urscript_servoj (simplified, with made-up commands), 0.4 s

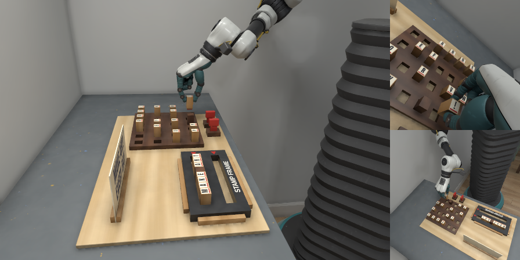R joints -25 51 103 11 -57 71, 339 -522 95, 0 0 -100, 72 -70 0, 7, tips 15 31 124, 16 61 125, 6 44 67, -10 40 59, -21 40 54. Torso joints 448. Base. Camera 968 -14 387, -71 -54 -45, -62 79 3
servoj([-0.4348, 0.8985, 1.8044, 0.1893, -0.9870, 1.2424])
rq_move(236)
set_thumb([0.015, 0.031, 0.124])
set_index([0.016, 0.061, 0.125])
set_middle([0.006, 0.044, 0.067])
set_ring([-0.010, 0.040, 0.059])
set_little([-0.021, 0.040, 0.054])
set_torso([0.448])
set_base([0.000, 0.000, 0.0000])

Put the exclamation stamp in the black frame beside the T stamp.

servoj([-0.1706, 0.6445, 1.7927, 0.0952, -1.1983, 1.0067])
rq_move(255)
set_thumb([0.016, 0.042, 0.121])
set_index([0.017, 0.051, 0.122])
set_middle([0.006, 0.044, 0.063])
set_ring([-0.011, 0.041, 0.057])
set_little([-0.021, 0.041, 0.052])
set_base([0.000, 0.000, 0.0005])
